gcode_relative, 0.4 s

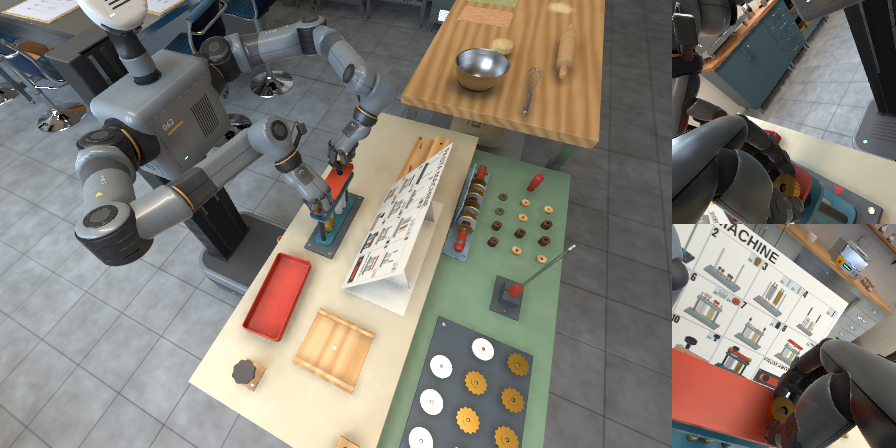R 544 -53 211, -1 1 -100, 96 -27 -1, 21, tips 17 27 123, 25 65 124, 6 65 125, -13 42 56. L 542 115 212, 1 0 -100, 51 86 0, 21, tips 17 -27 124, 25 -64 124, 6 -65 125, -13 -42 57. Base. Camera 816 -445 857, -27 46 -85, 90 43 -5

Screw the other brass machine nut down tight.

T1 G91 G1 X0.8 Y-1.0 Z0.2 A-0.1 B-0.4 C-28.7 S24.5
T1 M100 (thumb) -2.3 -13.8 3.1
T1 M100 (index) -0.1 6.0 1.3
T1 M100 (middle) 0.0 8.6 2.8
T2 G91 G1 X0.8 Y0.1 Z0.0 A-0.5 B-0.2 C-28.5 S24.6
T2 M100 (thumb) 1.5 13.9 2.8
T2 M100 (index) 0.0 -6.7 1.5
T2 M100 (middle) 0.0 -10.2 3.6
